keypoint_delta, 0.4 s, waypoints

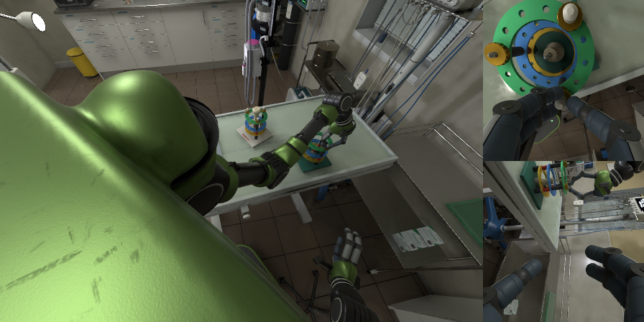R 340 615 104, 46 17 87, 8 -99 15, 49, tips 0 -34 145, 12 33 146, -12 33 146. L 404 631 505, -3 100 1, 97 3 -24, 6, tips 0 12 146, 12 -9 147, -12 -13 147. Base. Head 52 57. Camera 812, 0 84 55, 100 0 0

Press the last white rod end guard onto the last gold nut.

R500500500t500500500i500500500m500500500 L491463504512501495489500499t500506500i500492500m500496500 B500500500
